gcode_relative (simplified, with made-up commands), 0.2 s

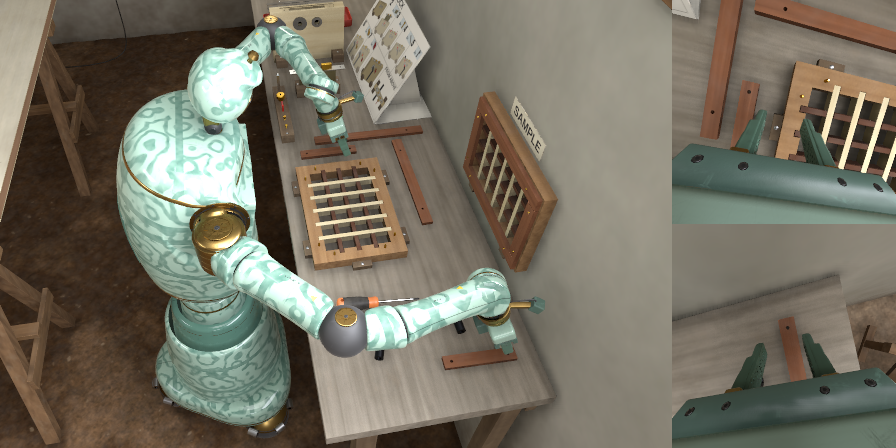R 657 -441 81, 37 -1 -93, -3 -100 0, 49. L 435 221 87, 31 -1 -95, -1 -100 0, 46. Base. Camera 178 -981 1196, 12 63 -76, 98 -18 1

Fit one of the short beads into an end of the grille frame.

T2 G91 G1 X0.9 Y35.2 Z-1.0 A0.0 B0.4 C-0.1 S49.0
